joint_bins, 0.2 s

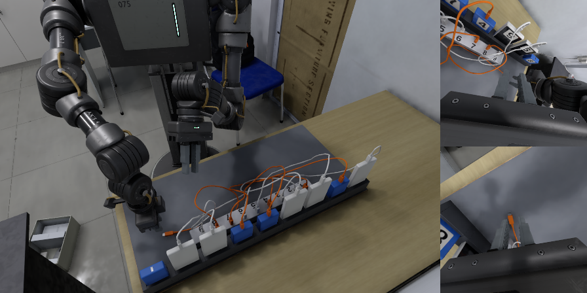R joints 83 -9 -112 41 -68 15 45, 610 -12 821, -3 8 -100, -99 -17 1, 20. L joints 24 -4 -21 124 -13 -109 -106, 549 102 988, 65 -9 -75, 47 -73 50, 19. Torso joints 745. Base. Camera 975 181 1529, -68 0 -74, 5 100 -5

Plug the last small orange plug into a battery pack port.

119 101 96 80 130 153 121 46 102 123 142 146 143 137 109 43 128 128 128 128
